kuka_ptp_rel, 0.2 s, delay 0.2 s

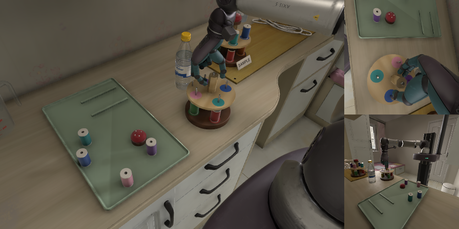R joints 77 87 87 93 100 -77 145, 475 -225 152, -28 -32 -90, 59 69 -43, 40, tips 15 19 124, 23 74 126, 6 75 126, -10 41 63, -22 39 56. Torso joints 752. Base. Camera 80 247 613, 54 -43 -72, -61 -79 2

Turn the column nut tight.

PTP_REL {A1 -1.27, A2 1.67, A3 0.82, A4 -0.60, A5 0.21, A6 -5.14, A7 -22.92}
GRIP(40.6)
SET_ring({ring_x 0.1, ring_y 0.1, ring_z 1.2})
SET_little({little_x -0.5, little_y -0.1, little_z 1.6})
SET_torso({t1 5.2})
